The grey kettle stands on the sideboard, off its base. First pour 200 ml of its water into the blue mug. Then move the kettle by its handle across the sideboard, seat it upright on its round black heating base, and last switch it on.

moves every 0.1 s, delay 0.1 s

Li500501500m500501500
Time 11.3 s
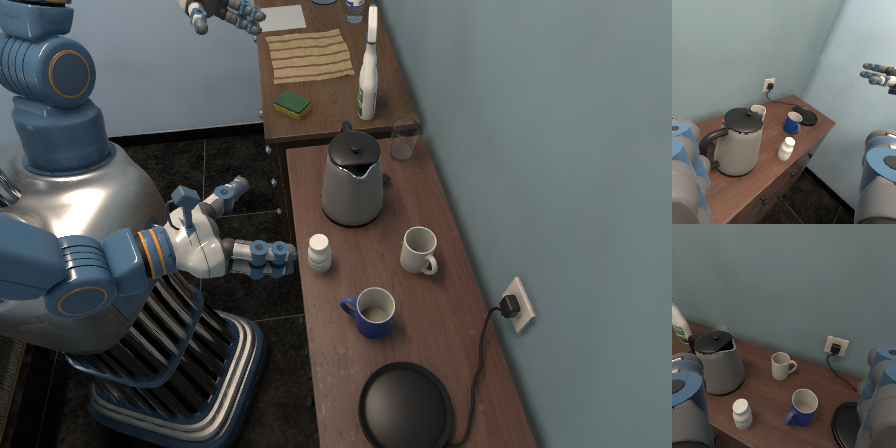C555 R474622335584523549551500414115t500428616i515570617m485570617e390544295 L449623457570519431439464429114t500572616i515429617m485429617e395547456

L501502500499499501500t500495500i500506500m500506500
L502504500498498502500t500488500i500512500m500512500
L505511499494496505500t500488500i500512500m500512500
L510519499490493509500t500489499i500511499m500511499
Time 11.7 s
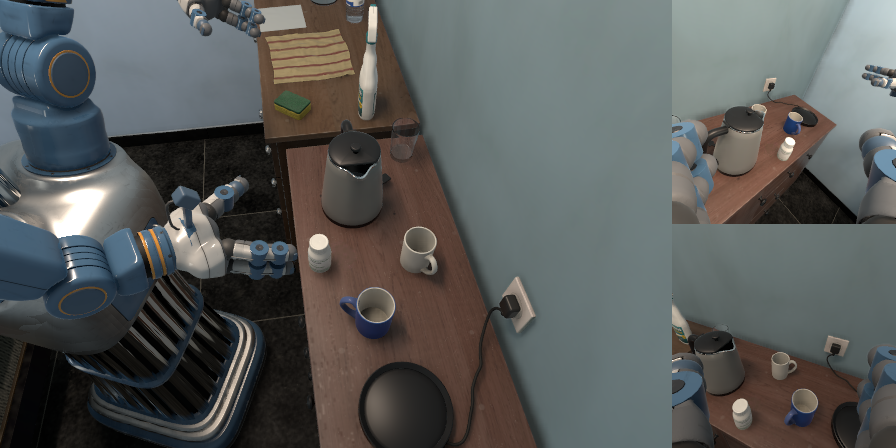C555 R474622335584523549551500414115t500428616i515570617m485570617e390544295 L449625456571519432442461429105t500565617i515437618m485437618e395548457

L514527499485489512500t500495500i500500499m500500499
L517533499481487515500t500493501i500506501m500506501
L519535498479486516500t500498500i500502500m500502500
L519534498479485516500t500496500i500504500m500504500
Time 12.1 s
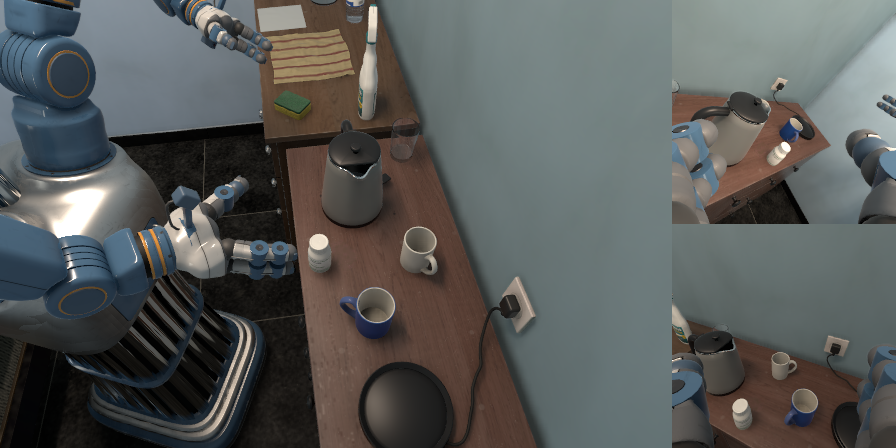C555 R474622335584523549551500414115t500428616i515570617m485570617e390544295 L456637456578518440464434434090t500557617i515444618m485444618e400554463

L518533499478485515500t500486500i500511500m500511500
L517532499477485514500t500499500i500501500m500501500
L517532499476485512500t500490500i500508500m500508500
L516530498476485511500t500505499i500497499m500497499
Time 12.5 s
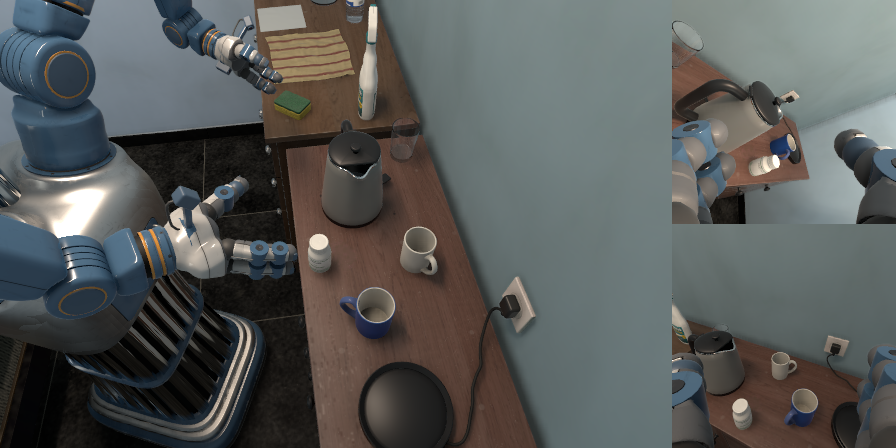C555 R474622335584523549551500414115t500428616i515570617m485570617e390544295 L464652455586517452494410457077t500550617i515450618m485450618e407565471

L516528499475485511500
L515526499475486510500i500496500m500496500
L514526499474486508500
L514525500474486507500t500502500
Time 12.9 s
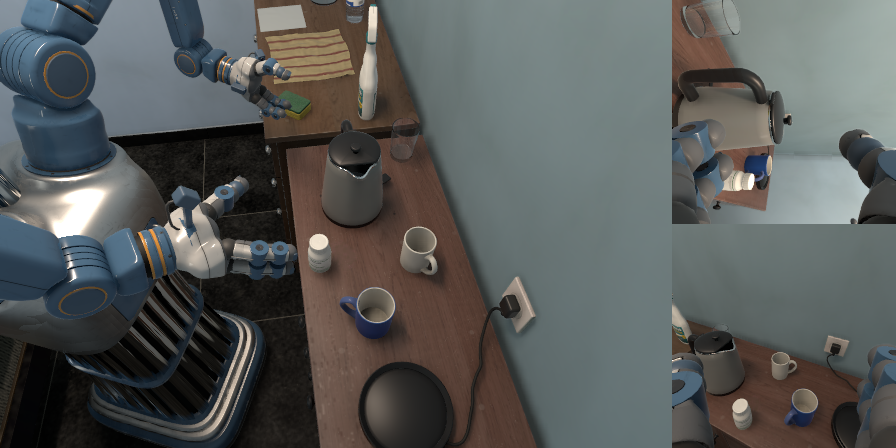C555 R474622335584523549551500414115t500428616i515570617m485570617e390544295 L471665454593515466515401495082t500553616i515448617m485448617e413578477

L514523500474486507500
L513521500474486505500e504528509
L512520500474487504500e501529509
L512519500473487503500
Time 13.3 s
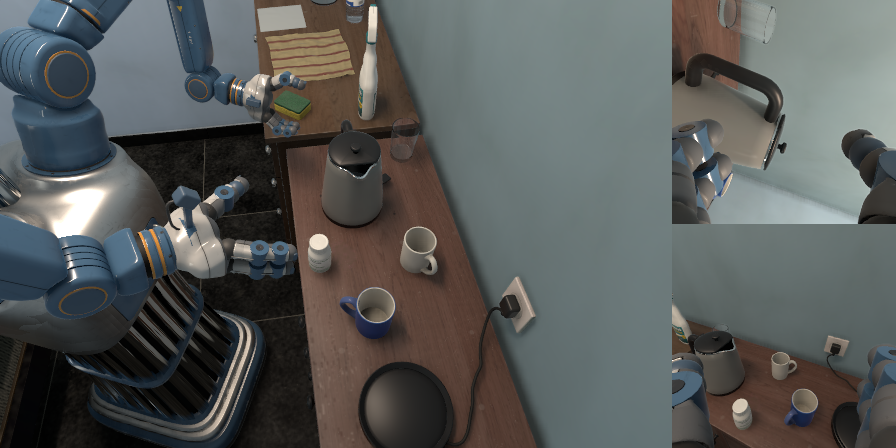C555 R474622335584523549551500414115t500428616i515570617m485570617e390544295 L477675454597513480520410539084t500554616i515447618m485447618e417591481

L511518500472487502500
L511516500472487501500
L511515500472488500500
L510515500472488498500
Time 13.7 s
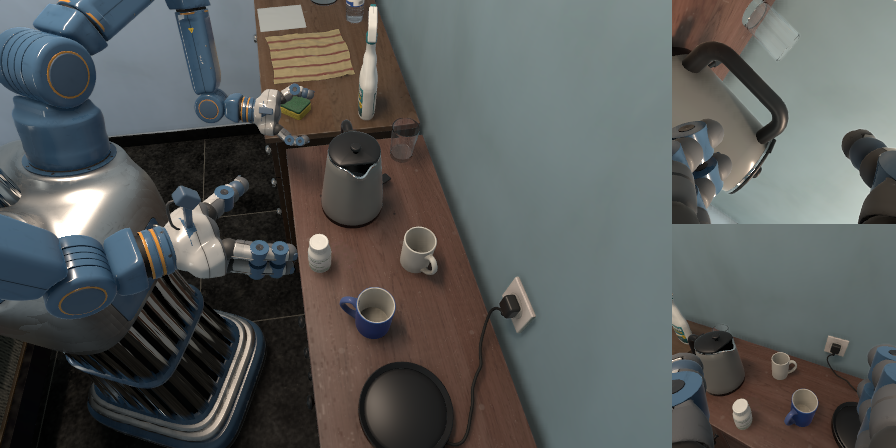C555 R474622335584523549551500414115t500428616i515570617m485570617e389544295 L483683454599510494511435576085t500554616i515447618m485447618e417604484

L509513500472488497500
L509512501472489497500
L509511501474489495500
L509510501477488494500
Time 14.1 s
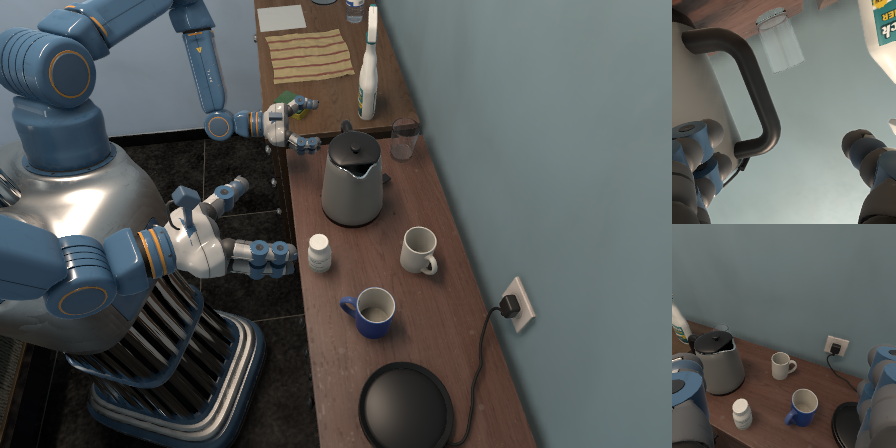C555 R474622335584523549551500414115t500428616i515570617m485570617e389544295 L487689454599506508494473596085t500554616i515447618m485447618e416617485

L509508501482488494500
L508507501488489495500
L506505501493492496500
L503503501497495497500
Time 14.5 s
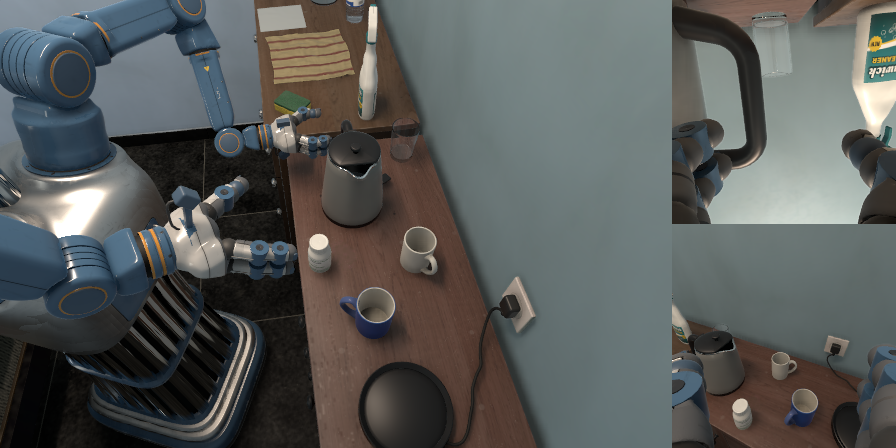C555 R474622335584523549551500414115t500428616i515570617m485570617e389544295 L491692455597501524476499597085t500554616i515447618m485447618e415630484

L502501500500497499500
hold
hold
hold
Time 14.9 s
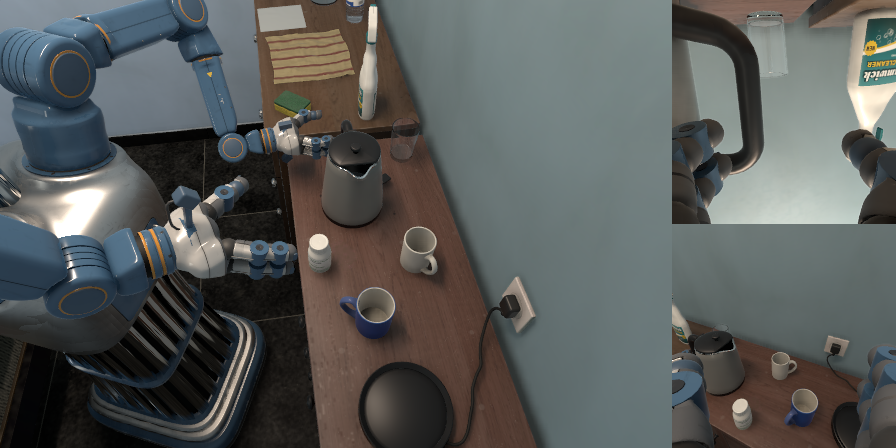C555 R474622335584523549551500414115t500428616i515570617m485570617e389544295 L492693455596500528472500596085t500554616i515447618m485447618e416633483

L501500501
L505500500
L511499500
L517499500
L520500501
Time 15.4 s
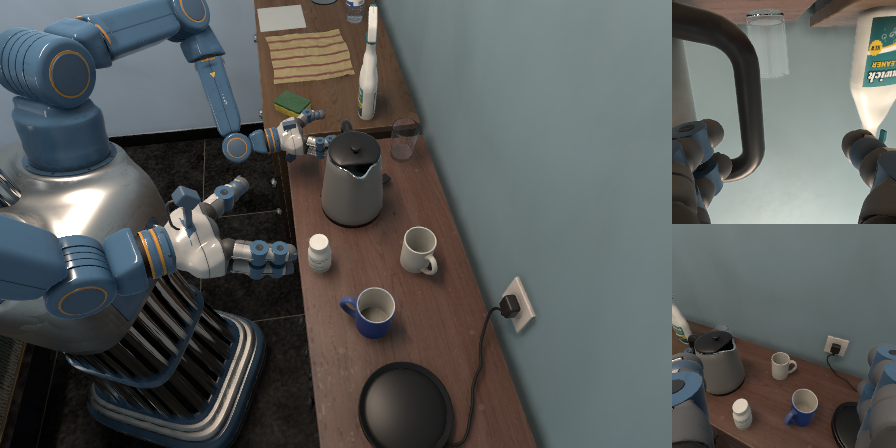C555 R474622335584523549551500414115t500428616i515570617m485570617e390544295 L495693455596500528472500596085t500554616i515447618m485447618e417633482

L520500502
L518500503
L517499504
L517500504
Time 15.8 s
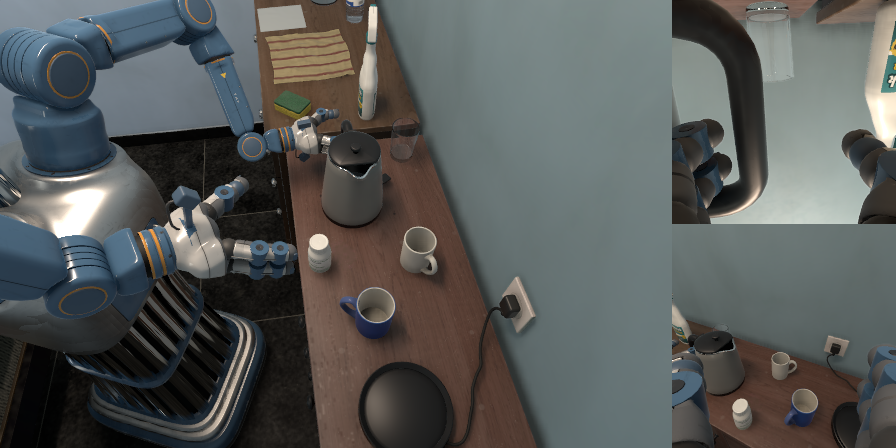C555 R474622335584523549551500414115t500428616i515570617m485570617e389544295 L504693456596500528472500596085t500554616i515447618m485447618e421634480

L516500503
L515500501
L514499501
L513499499
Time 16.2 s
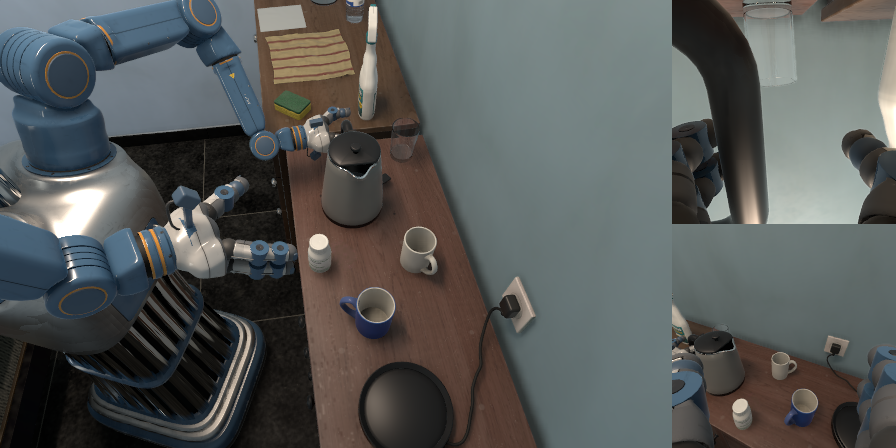C555 R474622335584523549551500414115t500428616i515570617m485570617e389544295 L511693457596500528472500596085t500554616i515447618m485447618e424634478

L512499498
L511500498
L509500498
L506499499
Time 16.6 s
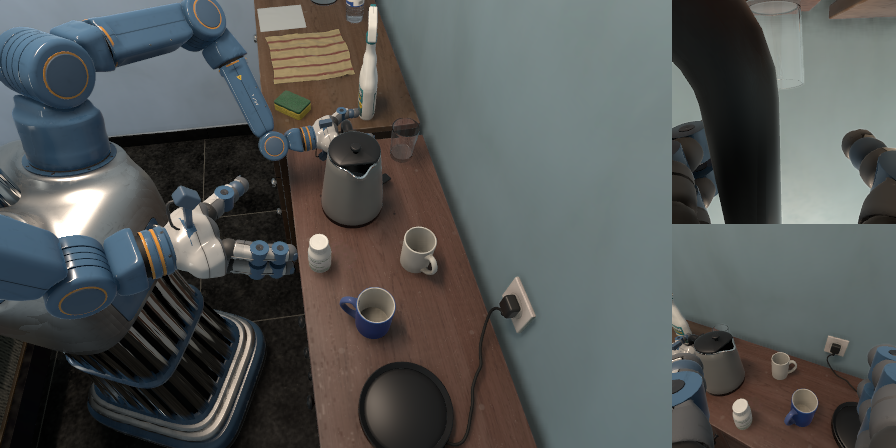C555 R474622335584523549551500414115t500428616i515570617m485570617e389544295 L517693456596500528472500596085t500554616i515447618m485447618e427635476

L504499500
hold
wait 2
Lt500497501i500501501m500501501
Lt500482505i499507503m500507503
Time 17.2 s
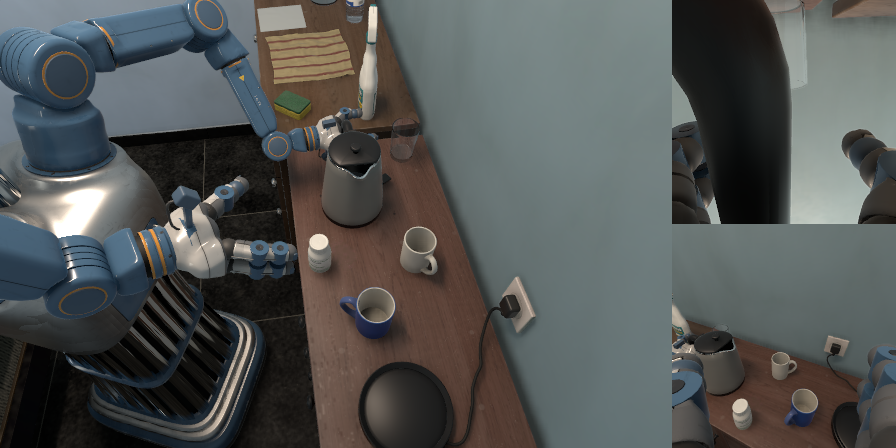C555 R474622335584523549551500414115t500428616i515570617m485570617e390544295 L518693456596500528472500596084t500554616i515447618m485447618e428635475

Lt500464504i498516506m500516506
Lt500450497i497526506m500526506
Lt500448487
Lt500461484i498517502
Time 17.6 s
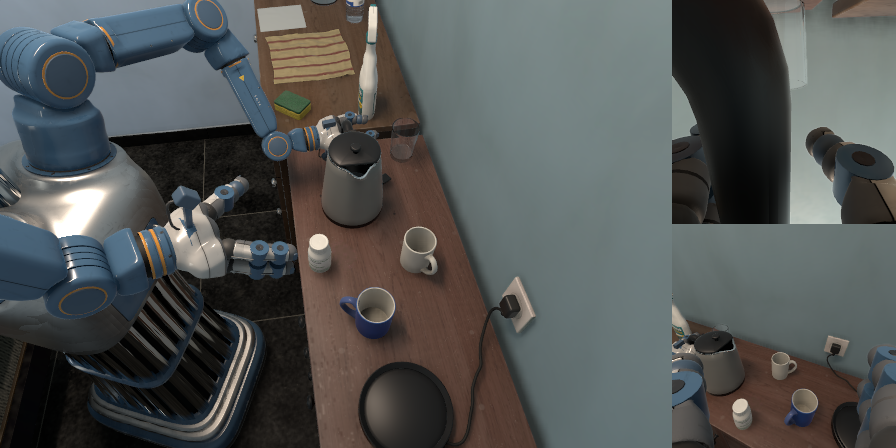C555 R474622335584523549551500414115t500428616i515570617m485570617e390544295 L518693456596500528472500596038t500521621i513460624m485460624e428635475

Lt500476486i499509500m499509500
Lt500492494i500512498m499511498
Lt500503502i502537479m500539475
Lt500517509i503546439m500545434
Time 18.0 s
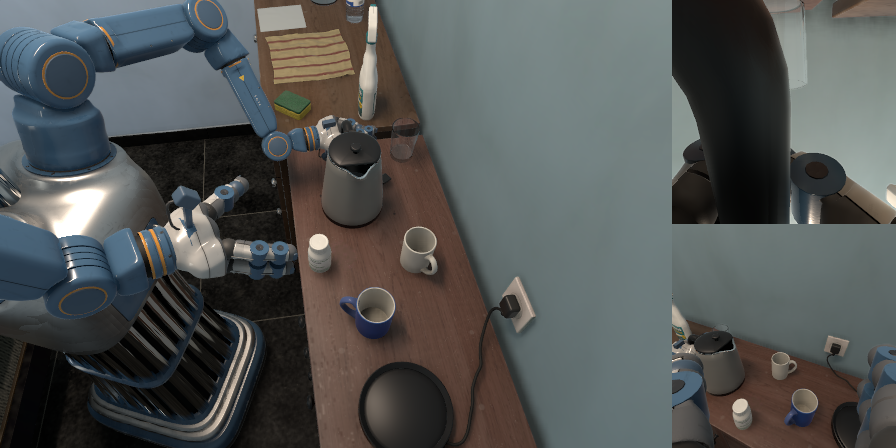C555 R474622335584523549551500414115t500428616i515570617m485570617e390544295 L518693456596500528472500596000t500491607i512475624m484475624e428635475

Lt500524511i502520412m501520413
Lt500523508i498503417m503495420
L499500500t500517505i497483442m504479446
Li498479469m501479469
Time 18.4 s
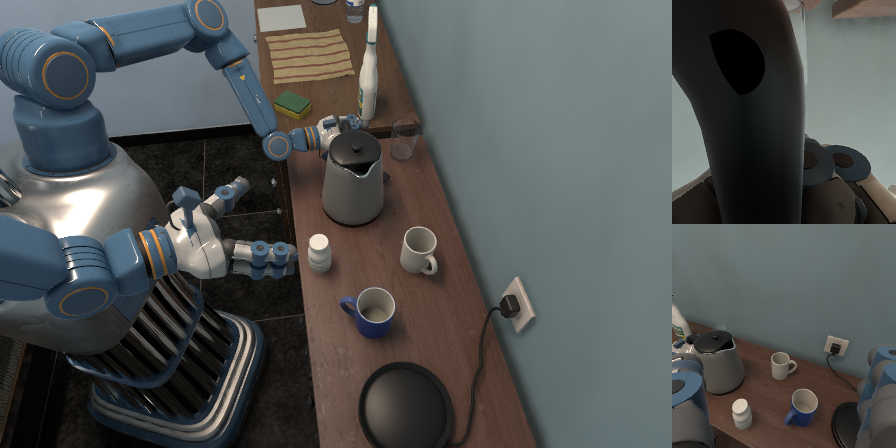C555 R474622335584523549551500414115t500428616i515570617m485570617e390544295 L518693456596501528472499596000t500512617i516512561m484510560e428635475

Li498479470m501479470
Lt500503501i499477470m501476469
Lt500502500i499474469m501474468
Li499472469m500471468
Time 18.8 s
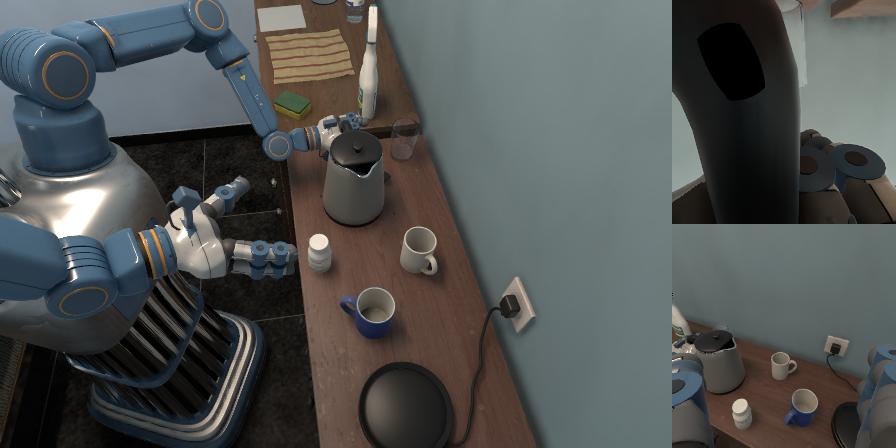C555 R474622335584523549551500414115t500428616i515570617m485570617e390544295 L519693456596501529471499596000t500519619i516511560m484510559e428635475

Li499470469m500469468
Li499467469m500467469
Li499466469m500466469
Lm500465470
hold
L498499499m499466470
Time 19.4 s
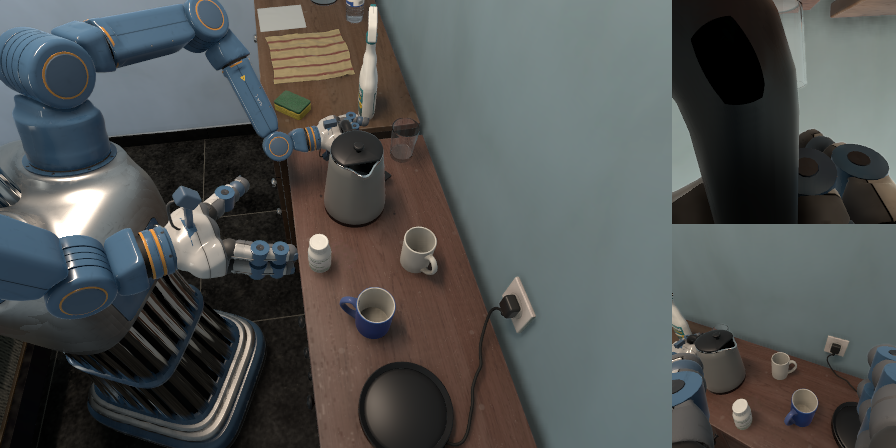C555 R474622335584523549551500414115t500428616i515570617m485570617e390544295 L519693456596501529471499596000t500520619i516511559m484509558e428635475

L497497499
L498493498
L499488497
L500481493500502499500m498466471
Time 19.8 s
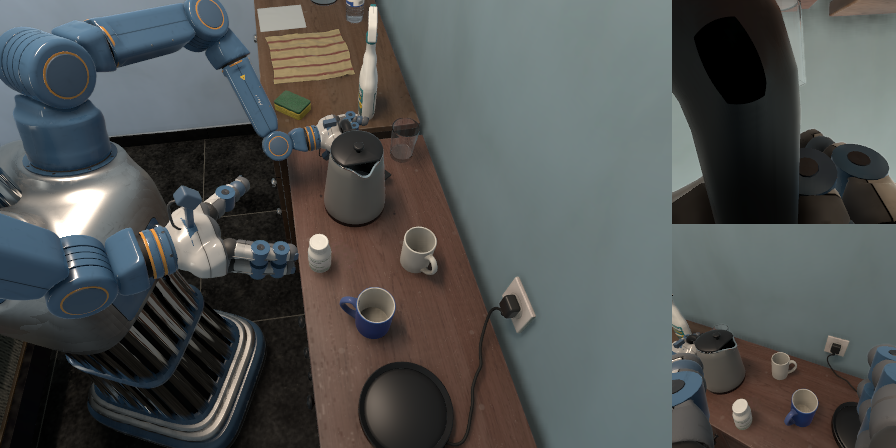C555 R474622336584523549551500414115t500428616i515570617m485570617e389544295 L518692456596500529471498596000t500520619i516511559m485509558e428634475

L502475490501502500500i500466469
L504472484502502501500
L506468479503502502500
L506468474503502502500
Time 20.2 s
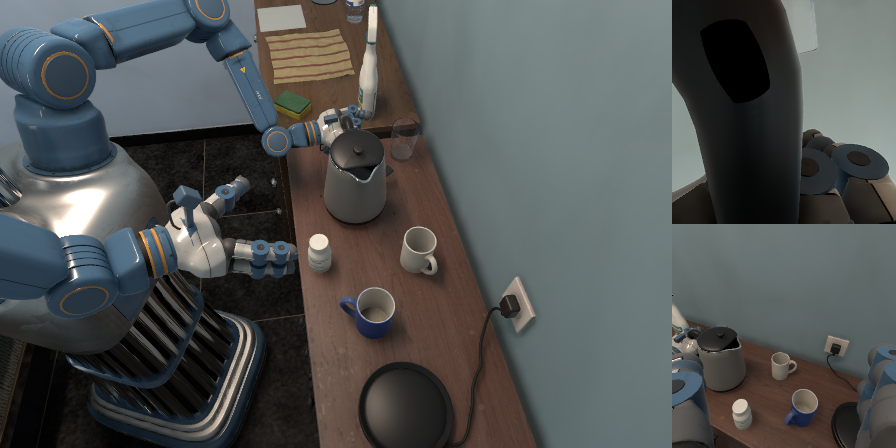C555 R474622336584523549551500414115t500428616i515570617m485570617e389544295 L520683451596498526474489596000t500520619i516511559m485509558e430629475

L506469472504502502500
L506471470505502503500
R498499500 L507471469506502503500
L506471467507503502500
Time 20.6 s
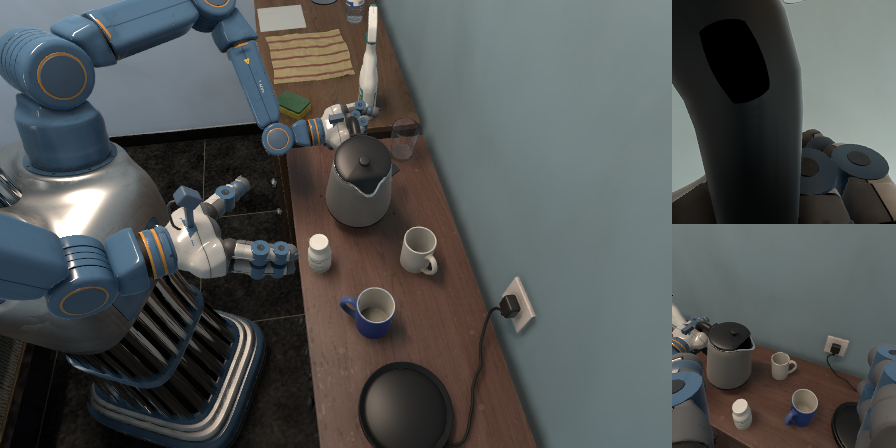C555 R474622335584523549551500414115t500428616i515570617m485570617e389544295 L523671438597496523477474594000t500520619i516511559m485509558e435620472

L505471466507503502500m497466471
L505472466507502503500
L506472466507502503500
L506472467508502503500
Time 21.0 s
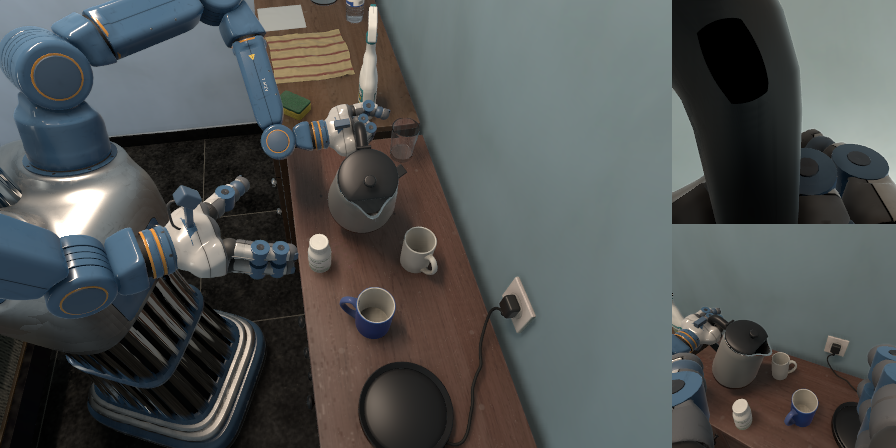C555 R474622335584523549551500414115t500428616i515570617m485570617e389544295 L525660423598494518481457588000t500520619i516511559m485509558e442613465

L506472468506502503500e505498493
L504476471504502504500e499511501
L502480477503502504500e497514504
L501484486502502502500e497511504
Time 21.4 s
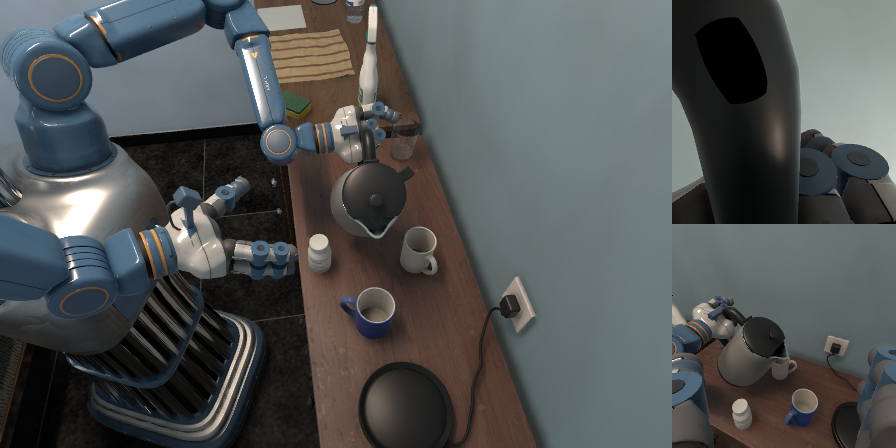C555 R474622335584523549551500414115t500428616i515570617m485570617e389544295 L528650410599494515484444581000t500520619i516511559m485509558e446611461

L501490492e499506501
L500494496498500502500i501466470e499502500
hold
hold
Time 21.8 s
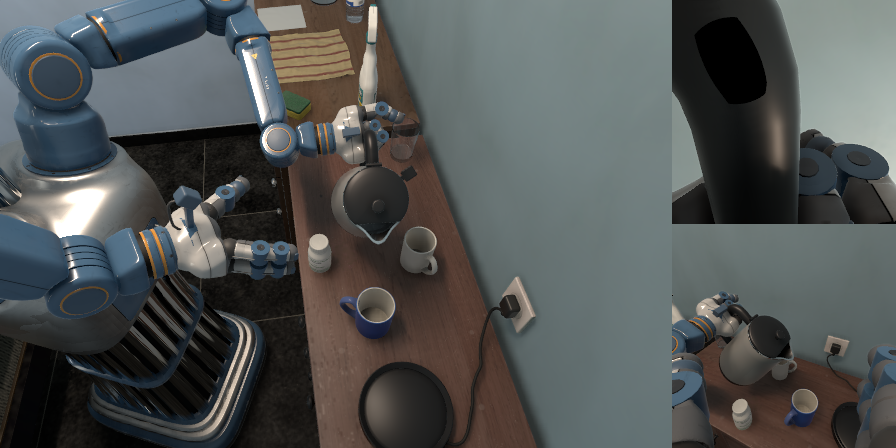C555 R474622335584523549551500414115t500428616i515570617m485570617e390544295 L529647406599494514485441579000t500520619i516511559m485509558e445615461

hold
L499497499
L499497497499500502500
L500497491501500503500e502504498
L500498487503500503500e503509496
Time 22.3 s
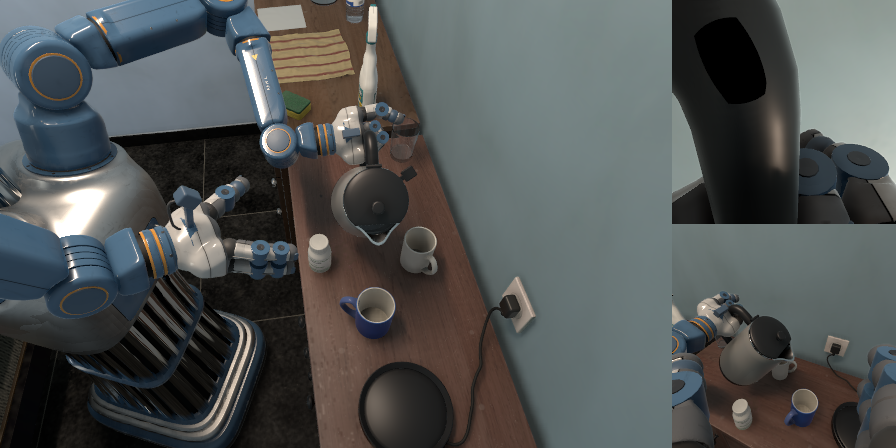C555 R474622335584523549551500414115t500428616i515570617m485570617e390544295 L529647406599494514485439578000t500520619i516511559m485509558e446615461

L500499482505501504500e506512492
L500500480508500504500e507512489
L500500479508500504500e508510487
L501501480508500504500e508508487
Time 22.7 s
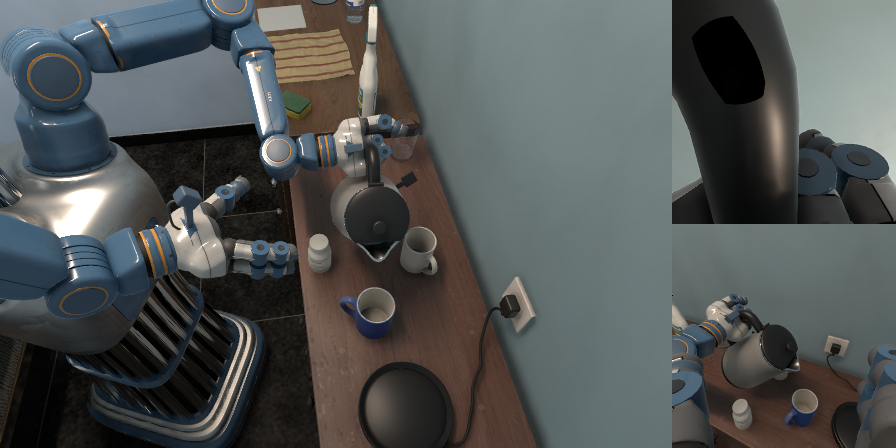C555 R474622335584523549551500414115t500428616i515570617m485570617e389544295 L530648398599495513487429569000t500520619i516510559m485509558e448621457

L500500481509501504500e508505487
L500501482509501503500
L500502483509500503500m496466471
L500503484509500503500
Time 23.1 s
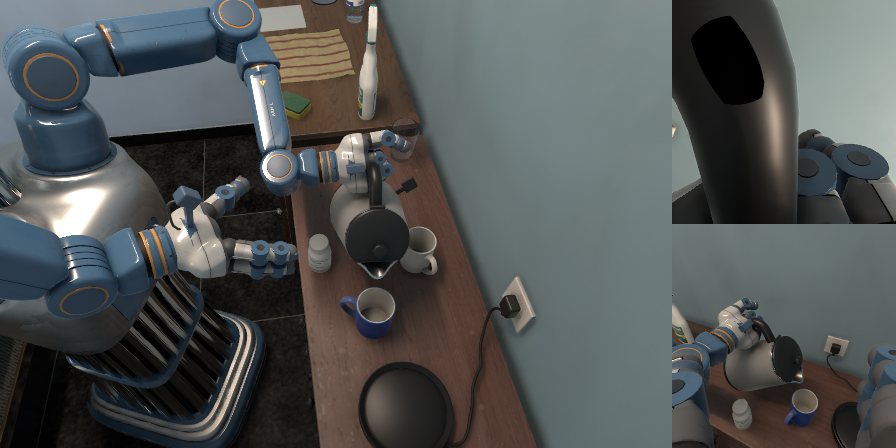C555 R474622335584523549551500414115t500428616i515570617m485570617e390544295 L530650389599495512489418557000t500520619i516510559m485509558e452624451

L499504486508500504500
L499502489507500503500
L499500493504501503500
L499498497502501503500
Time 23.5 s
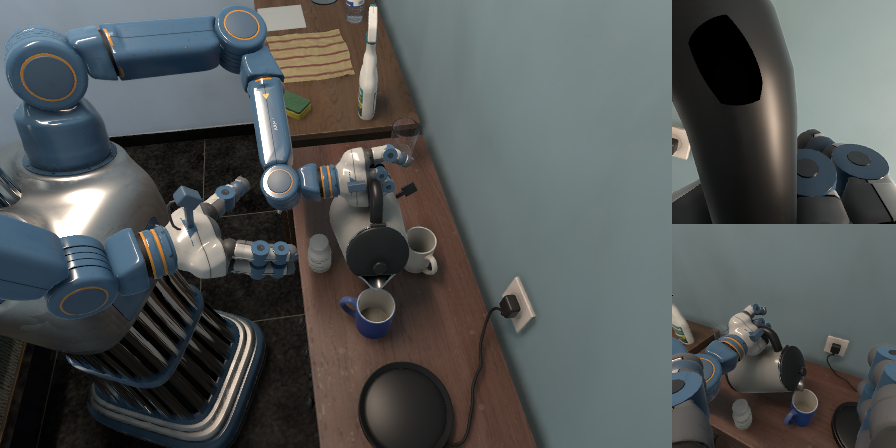C555 R474622335584523549551500414115t500428616i515570617m485570617e390544295 L531652384599495512490411545000t500520619i516510559m485509558e454626446

hold
L499497499500500502500
L499497500
hold
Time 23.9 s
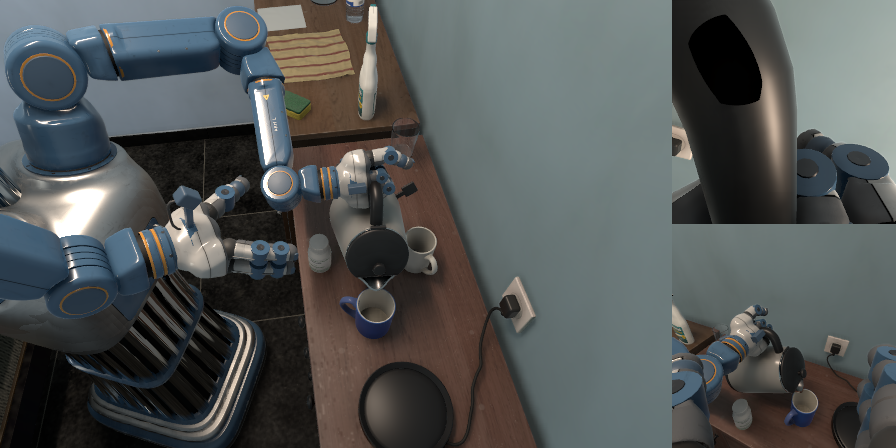C555 R474622335584523549551500414115t500428616i515570617m485570617e390544295 L531653383599495512490411544000t500520619i516510559m485509558e455626445

hold
hold
L498496500
L497495500
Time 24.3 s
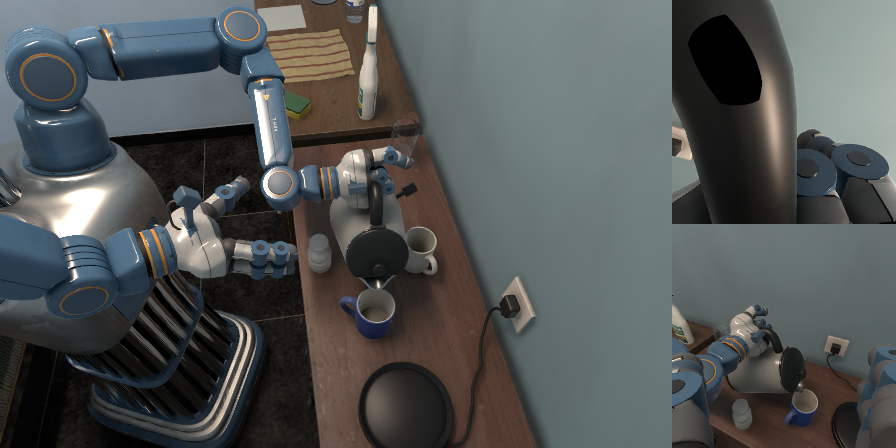C555 R474622335584523549551500414115t500428616i515570617m485570617e390544295 L531653383599495511490411544000t500520619i516510559m485509558e455626445

hold
hold
Li502466470
hold
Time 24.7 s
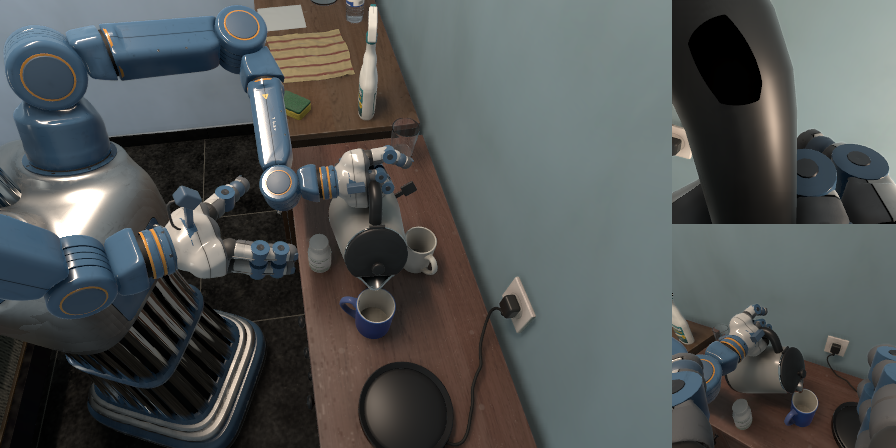C555 R474622335584523549551500414115t500428616i515570617m485570617e390544295 L530652383599495511490411544000t500520619i516510559m485509558e455626445

hold
hold
hold
hold
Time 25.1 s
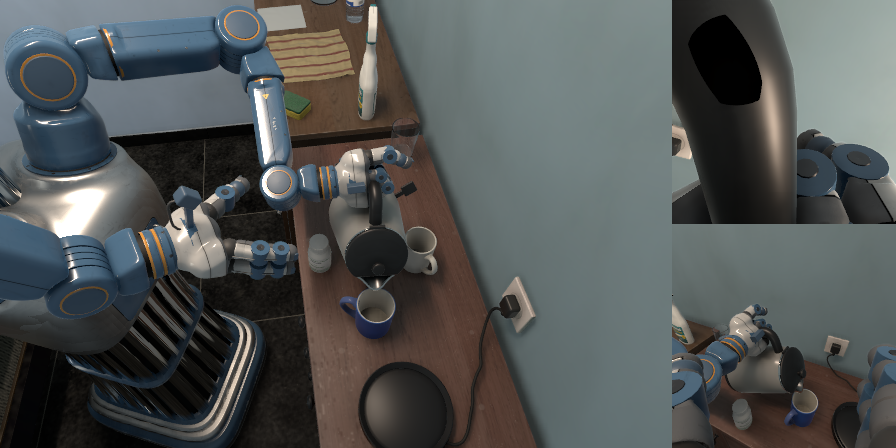C555 R474622335584523549551500414115t500428616i515570617m485570617e390544295 L530652383599495511490411544000t500520619i516510559m485509558e455626445

hold
hold
hold
L499498498503500502500e500505498
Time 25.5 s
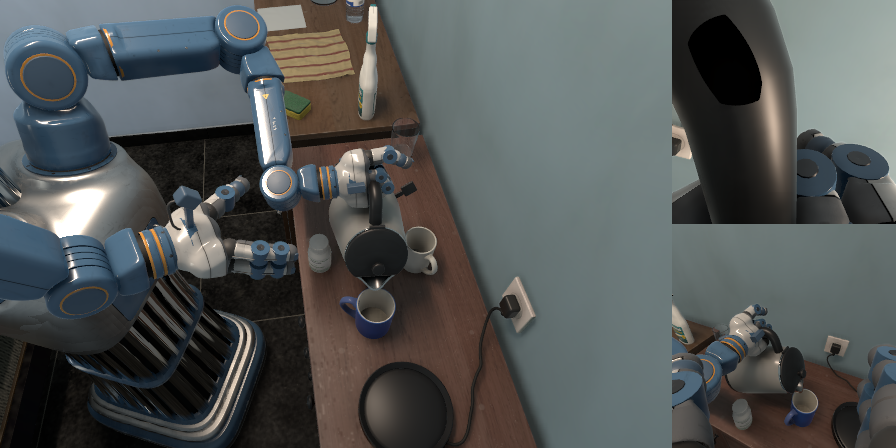C555 R474622335584523549551500414115t500428616i515570617m485570617e390544295 L530652383599495511490411544000t500520619i516510559m485509558e455626445

L500499495506500502500e500508497
L500499493506500503500e501507495
L500497492506501503500e502503494
L499496491506501502500e502503494
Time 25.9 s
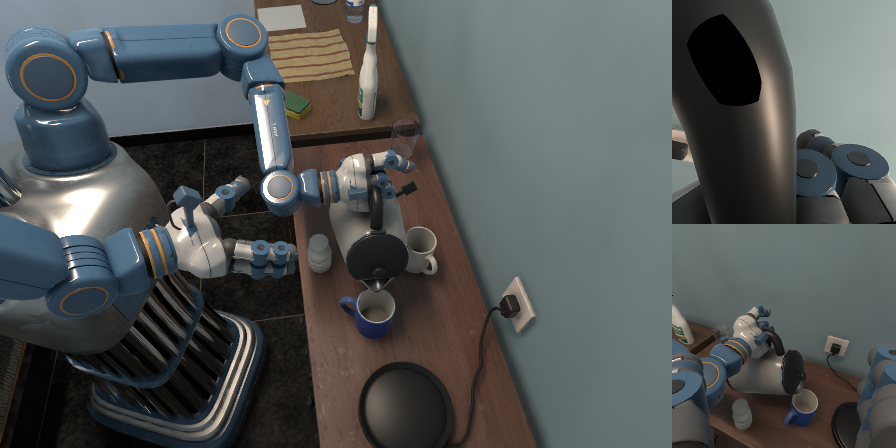C555 R474622335584523549551500414115t500428616i515570617m485570617e390544295 L531653381599494512490407536000t500520619i516510559m485509558e455629444

L499495491506501502500e502503494
Le502501496
L499497499
hold
